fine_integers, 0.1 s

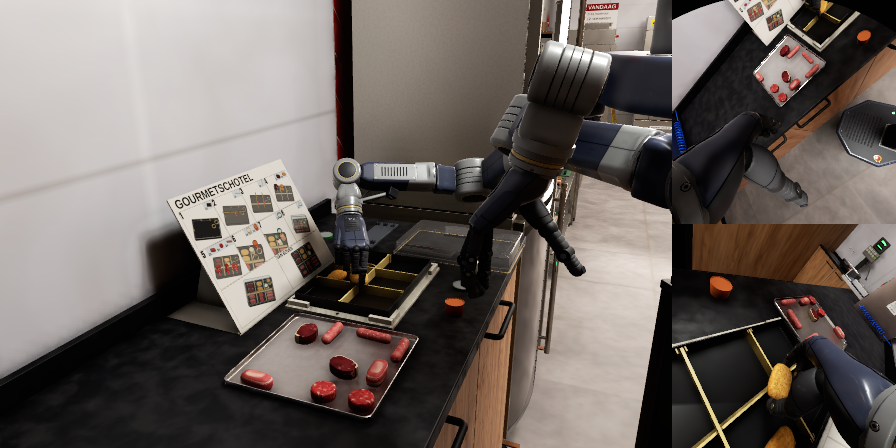R 456 -343 48, 0 1 -100, 0 100 1, 36, tips 15 10 125, 16 78 125, 6 44 72, -10 40 63, -21 39 57. L 304 185 272, -30 22 -93, -76 53 37, 96, tips 15 12 123, 21 -106 124, 4 -106 125, -13 -107 122, -28 -104 102. Base. Camera 567 792 549, -5 -95 -31, -100 6 -3
45636,-34309,4817,-21,31406,218,3613,1522,956,12477,1552,7775,12546,612,4363,7155,-994,4049,6321,-2084,3928,5695,30375,18502,27209,13516,-25963,-5090,9600,1505,1201,12308,2108,-10568,12423,400,-10621,12530,-1253,-10690,12154,-2813,-10438,10221,0,0,0

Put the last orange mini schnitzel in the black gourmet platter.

45684,-35580,5850,2029,31336,225,2038,1553,1936,12375,1610,6947,12472,612,4364,6849,-998,4055,6111,-2035,4021,5545,30353,18506,27213,13519,-25965,-5094,9600,1505,1201,12308,2108,-10567,12423,400,-10621,12530,-1253,-10690,12154,-2813,-10438,10221,9,-5,1
